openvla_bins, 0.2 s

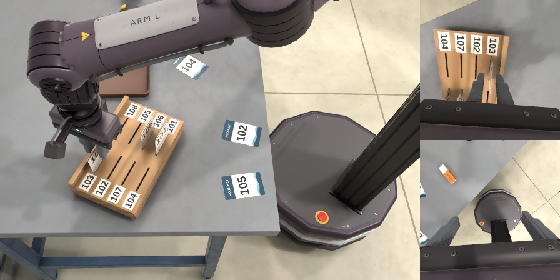R 171 -441 939, -6 49 87, 63 -66 42, 110. L -220 16 785, -6 49 87, -92 -36 14, 20. Camera 798, 6 -49 -87

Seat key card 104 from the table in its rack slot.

128 128 128 128 128 128 255 130 117 109 128 129 129 46
